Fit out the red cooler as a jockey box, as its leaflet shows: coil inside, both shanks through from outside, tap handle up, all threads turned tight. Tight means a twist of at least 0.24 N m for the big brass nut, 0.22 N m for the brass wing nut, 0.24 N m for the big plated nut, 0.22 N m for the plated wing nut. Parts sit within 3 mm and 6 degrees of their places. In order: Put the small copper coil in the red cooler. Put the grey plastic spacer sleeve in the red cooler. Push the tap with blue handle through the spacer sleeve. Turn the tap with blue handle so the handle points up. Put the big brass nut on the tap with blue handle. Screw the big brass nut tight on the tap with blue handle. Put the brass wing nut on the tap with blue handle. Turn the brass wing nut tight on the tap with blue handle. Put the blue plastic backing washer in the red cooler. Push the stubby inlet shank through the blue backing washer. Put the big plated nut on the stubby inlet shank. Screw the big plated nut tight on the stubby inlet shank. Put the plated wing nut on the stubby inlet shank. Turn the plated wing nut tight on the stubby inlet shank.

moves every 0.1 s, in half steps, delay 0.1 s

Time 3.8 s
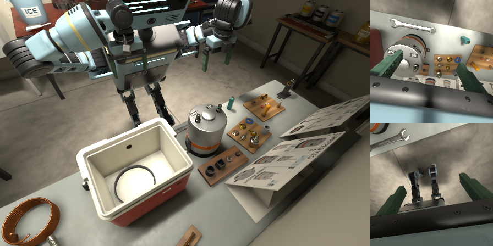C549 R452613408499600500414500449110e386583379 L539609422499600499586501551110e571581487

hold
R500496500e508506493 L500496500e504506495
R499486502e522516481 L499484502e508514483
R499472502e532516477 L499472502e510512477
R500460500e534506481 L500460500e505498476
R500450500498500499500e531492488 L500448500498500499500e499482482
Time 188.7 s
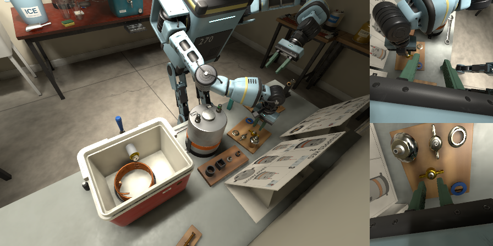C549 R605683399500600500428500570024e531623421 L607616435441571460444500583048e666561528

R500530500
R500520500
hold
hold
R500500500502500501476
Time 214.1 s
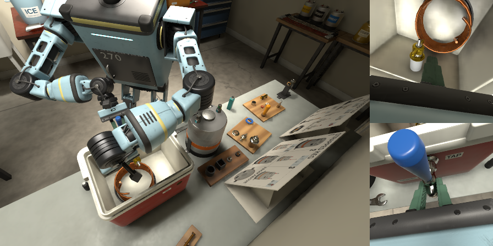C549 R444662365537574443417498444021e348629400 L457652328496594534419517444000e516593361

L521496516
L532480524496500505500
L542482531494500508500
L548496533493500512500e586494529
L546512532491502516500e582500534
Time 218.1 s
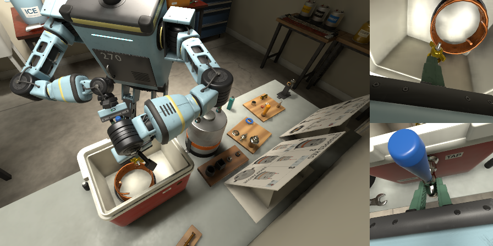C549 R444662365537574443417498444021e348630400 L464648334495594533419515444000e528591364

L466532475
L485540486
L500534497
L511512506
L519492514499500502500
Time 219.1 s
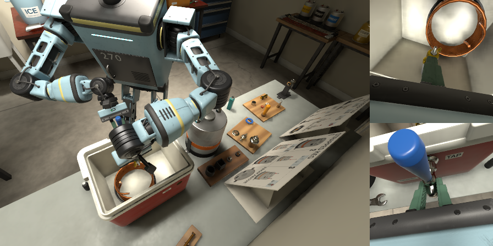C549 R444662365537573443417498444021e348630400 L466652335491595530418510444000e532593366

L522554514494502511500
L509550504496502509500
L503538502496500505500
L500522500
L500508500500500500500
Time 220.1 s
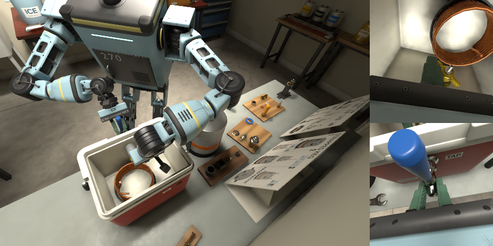C549 R444662365537574443417498444021e348630400 L472662339483595524417499444000e542598371

L496440502508498489500
L483442492509498484500e460466477
L469454482509500484500
L468468479510500487500
L476482485507500490500
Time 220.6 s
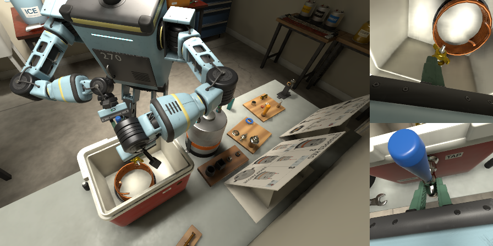C549 R444662365537574443417498444021e348630400 L467648336494595532419513444000e534591366

L487490490
hold
hold
hold
L481506486
L462510474
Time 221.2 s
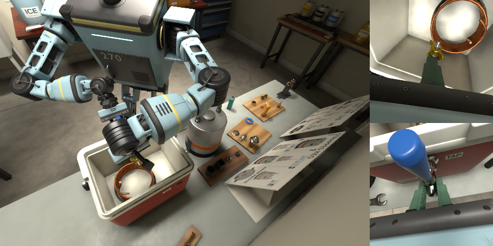C549 R444662365537574443417498444021e348630400 L465646335496594534419517444000e527590364

L459516472
L468524476
L484538485
L500544497
L512524507
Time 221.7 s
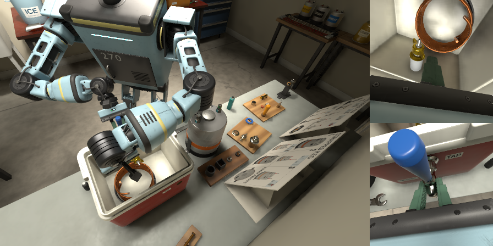C549 R444662365537574443417498444021e348630400 L457652329496594534419517444000e516593361

L522496514e530490507
L532480524496500505500e555482514
L544482531494500508500e576488522
L551498536493500512500e586500529
L548512533491502516500
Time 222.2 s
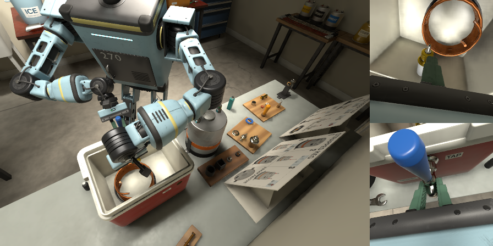C549 R444662365537573443417498444021e348630400 L463652333493595531419513443000e527593364

L535534524492502514500
L522550514492500511500
L509552504495500506500
L503538502499500504500
L502508501501500498500
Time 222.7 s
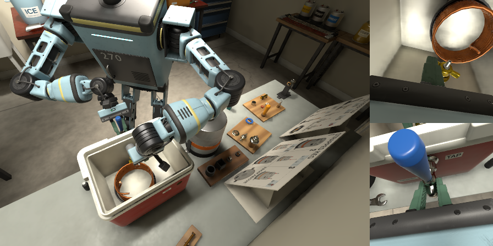C549 R444662365537574443417498444021e348630400 L471661338483596524418499443000e542597371

L500476503504500495500
L497446500506500492500
L496436499510500487500e476464485
L478440489509500484500e450464473
L461456476510500483500e428474466
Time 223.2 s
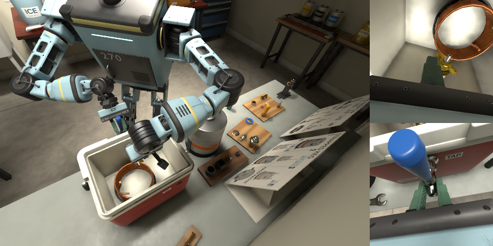C549 R444662365537573443417498444021e348630400 L471654339488595528418506443000e539594369

L450478467510498487500e418488466
L445496464505498494500
L454516465
L465532474
L484540485
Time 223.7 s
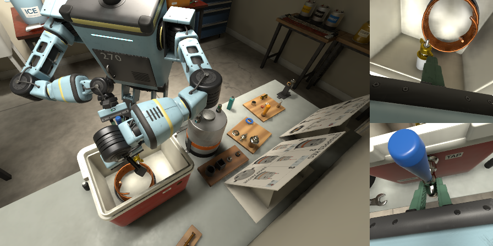C549 R444662365537574443417498444021e348630400 L459649331496594534419517443000e520591362

L500534497
L512512507500500500500
L521492516
L532482524496500505500
L545484534494502508500
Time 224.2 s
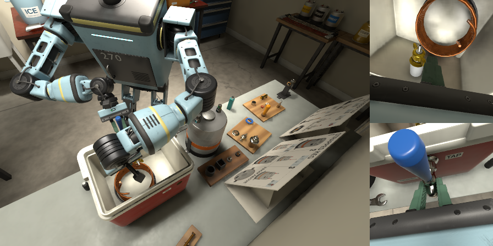C549 R444662365537574443417498444021e348630400 L459654330496594534419517443000e519594362

L551498536492502511500e584494531
L546512532491502516500e581502535
L535534524492500514500e563514532
L524554515494500511500e542524524
L511552506496502509500
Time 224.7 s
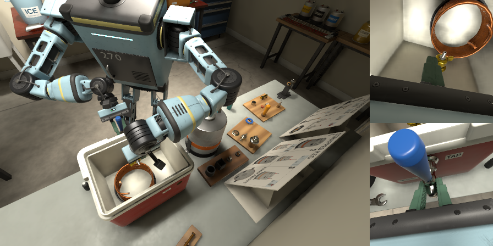C549 R444662365537573443417498444021e348629400 L470655338486596526418503443000e539594369

L503538502
L500506500500500500500
L499476502502498494500
L499448502506498489500
L496436499510500487500
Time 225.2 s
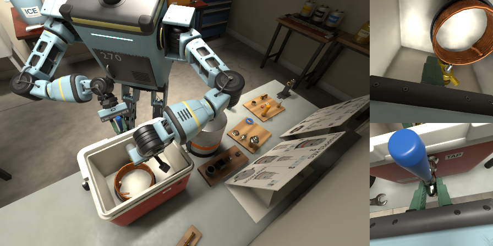C549 R444662365537573443417498444021e348629400 L471661339483595525418500443000e542597371

L480440487511500486500
L461454476511500486500
L447476468510498487500e418482466
L445496464504498491500
L454518465
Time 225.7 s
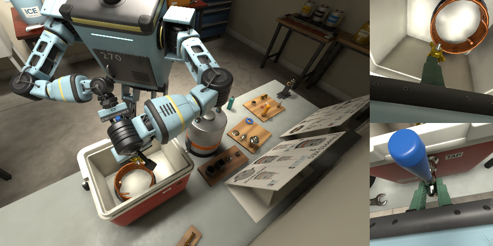C549 R444662365537574443417498444021e348630400 L464648335495594533419516443000e527591364

L468532473
L485540486
L500534497
L510512507
L519492514499502502500
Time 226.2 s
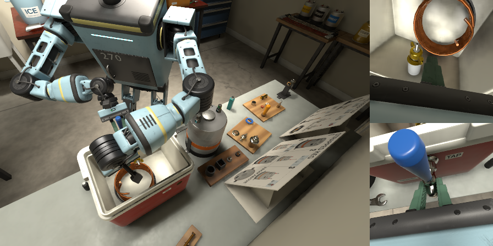C549 R444662365537573443417498444021e348630400 L457655329497594534419518443000e516594361

L532480524496502505500
L546482532494500508500
L551498536493500512500e586494532
L548514533491500516500
L535534524492502514500
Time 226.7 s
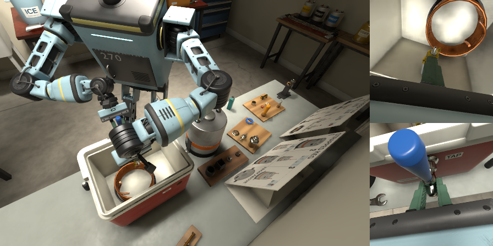C549 R444662365537573443417498444021e348630400 L466653336491595530418510443000e532593366

L524554515494502511500
L509552504495500506500
L504540501496500505500
L500522500
hold
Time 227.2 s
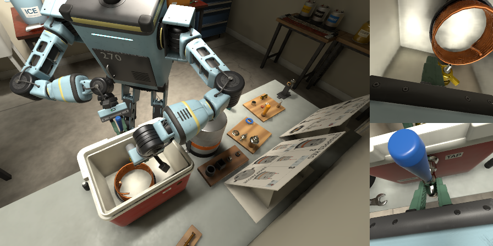C549 R444662365537574443417498444021e348629400 L471663339482596523418498443000e542598371

hold
L500500500
L500498500
L500486500502500497500
L500470500504500495500
L499452502506500492500e490472490
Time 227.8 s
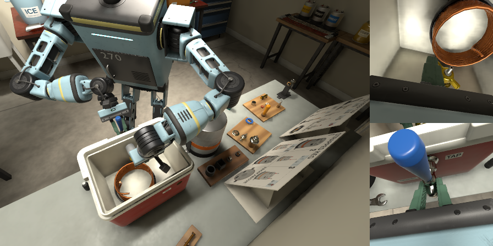C549 R444662365537574443417498444021e348629400 L471664339482595524417498444000e542598371

L496440502508500489500e481466486
L483442492511498486500e460470477
L470454483511498486500
L467470480508500486500
L475480484506500489500
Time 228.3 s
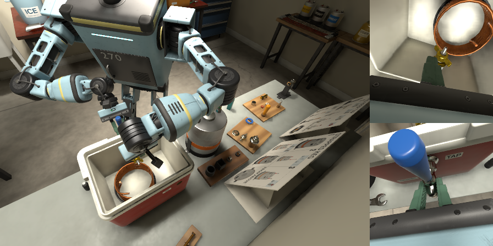C549 R444662365537574443417498444021e348629400 L468649337492595531419512443000e534591366

L487490490
hold
hold
hold
L482504487
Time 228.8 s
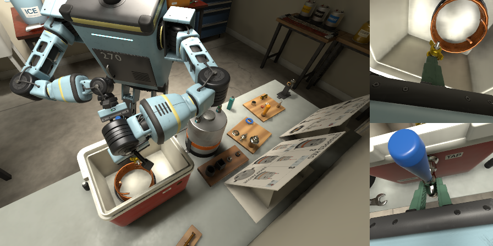C549 R444662365537574443417498444021e348629400 L464647335497594534419517444000e527590364

L464508475
L459516472
L468522476
L485536486
L500544497
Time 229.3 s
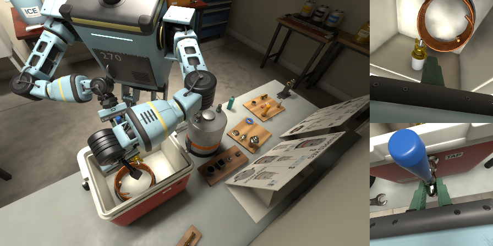C549 R444662365537574443417498444021e348629400 L456650330497594534419517444000e517592361

L512524507
L521494516e531490506
L532480524496500505500e555482514
L543482532496500509500
L549496534492502514500
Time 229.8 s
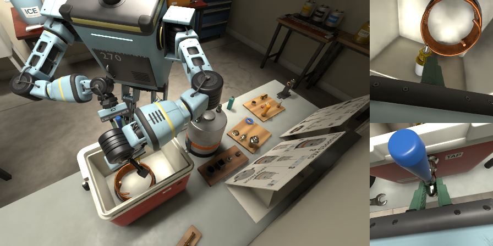C549 R444662365537573443417498444021e348630400 L461653332495594533419516443000e523593363

L546514532491502516500
L535536524492500514500
L522550514493500510500
L509550504495502506500
L504538501498502503500
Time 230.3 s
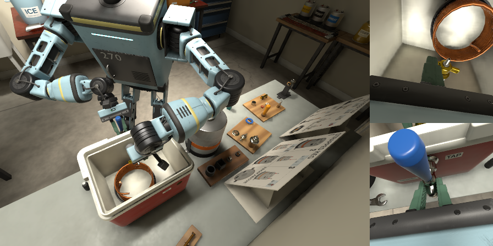C549 R444662365537573443417498444021e348629400 L471660339483596524418500443000e541596370

L502508501500500500500
L499476502504498495500e495482494
L497448500507498490500e487468488
L496436499510500487500e476466485
L478440489511500486500
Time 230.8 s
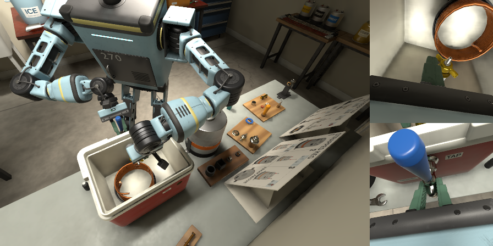C549 R444662365537573443417498444021e348630400 L471656339487595527418505443000e541595370

L461454476511500486500
L450478467508500486500
L446496462
L452518467502500497500
L466532475
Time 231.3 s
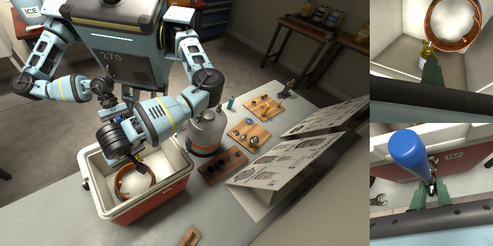C549 R444662365537574443417498444021e348629400 L460648332496594534419517444000e523591363

L484538485
L500534497
L511514508
L522492514
L533480522496500505500e558482513
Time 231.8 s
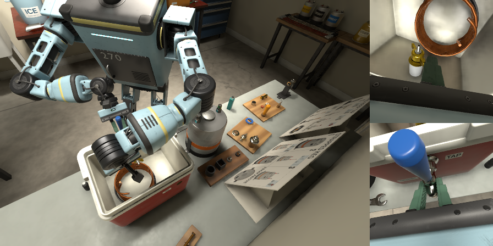C549 R444662365537574443417498444021e348629400 L458655331497594534419517444000e517595361

L546484532494500508500
L551498536490500513500
L546512532491500516500
L535534524492502514500
L522552514493502512500
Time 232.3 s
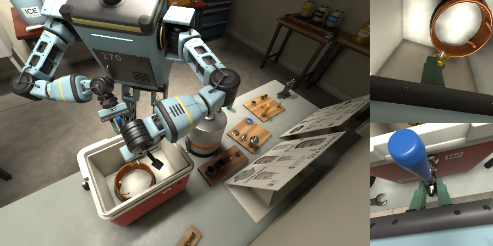C549 R444662365537573443417498444021e348630400 L469654338487595527418505443000e537593368

L511550506494500508500
L503536502498500503500
L502508501501500498500
L499480502504500495500
L499452502506500492500e489470492
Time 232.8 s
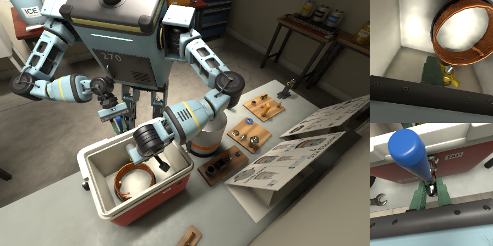C549 R444662365537573443417498444021e348630400 L471662339483595525418500443000e542598371

L497440500508500489500
L483442490510498487500
L469456482509498484500
L467468480508500486500
L476478485507500490500
